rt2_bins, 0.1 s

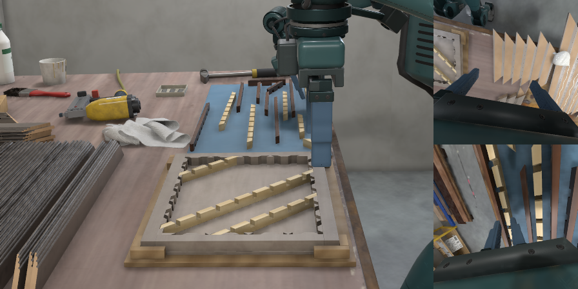R 284 -669 54, -37 0 -93, 93 -1 -37, 20. L 328 420 266, 0 -1 -100, 1 100 -1, 110. Base. Camera 380 1216 516, 8 -95 -30, -100 -7 -4

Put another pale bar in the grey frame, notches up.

0 128 129 123 128 128 128 208 128 128 128 128 128 128 0 128 128 128
